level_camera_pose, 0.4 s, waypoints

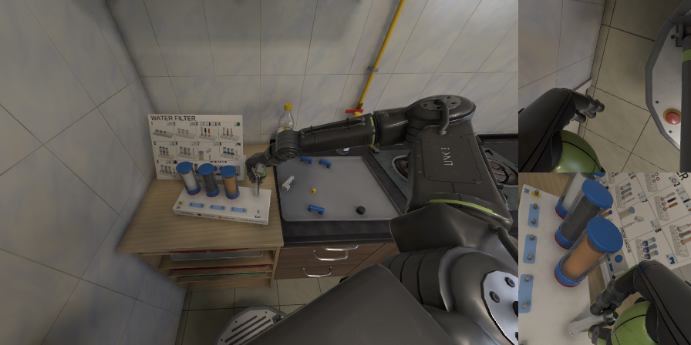R -10 476 436, 1 100 -1, -78 2 62, 12, tips 15 31 125, 24 55 126, 6 62 126, -10 40 66, -22 39 59. L -236 957 -185, 54 61 -59, 69 -71 -10, 96, tips 15 12 123, 21 -106 124, 4 -106 125, -13 -107 122, -28 -104 102. Base. Head -25 45. Camera 1444, 0 71 71, 100 0 0
R498619359501600499422502562012t500500500i500500500m500500500r500500500l500500500 L441739204554561441569429490096t500500500i500500500m500500500r500500500l500500500 B500500500 E500500

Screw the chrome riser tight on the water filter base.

R497619359501600499482501598000t502521492i497490495m499487494r500500497l501500497 E501500
